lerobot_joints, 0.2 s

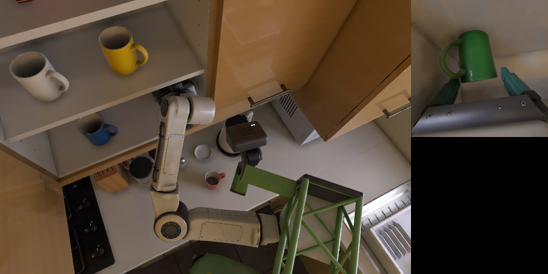R joints -111 93 48 99 -64 -84 -33, 608 522 620, 52 67 -53, -79 61 0, 94. Torso joints 612. Camera 149 246 1342, 41 12 -90, 33 -94 3
{"j1.pos": -111.2, "j2.pos": 92.9, "j3.pos": 47.8, "j4.pos": 99.0, "j5.pos": -64.0, "j6.pos": -84.0, "j7.pos": -33.4, "grip.pos": 100, "t1.pos": 612.3}

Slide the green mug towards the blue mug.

{"j1.pos": -110.2, "j2.pos": 92.9, "j3.pos": 49.8, "j4.pos": 97.0, "j5.pos": -62.7, "j6.pos": -82.1, "j7.pos": -33.3, "grip.pos": 57, "t1.pos": 611.5}
